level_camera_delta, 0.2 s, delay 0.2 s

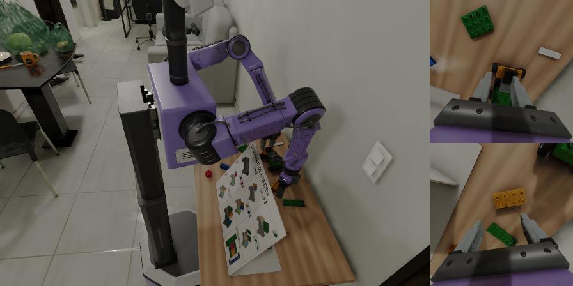R 339 888 709, -1 100 0, 62 0 78, 80. L 294 850 955, 0 100 1, 93 -1 36, 42. Base. Camera 934, 2 66 75, 100 -3 0

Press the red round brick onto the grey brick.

R500500500500500500500 L444487475503490502500 B500500500
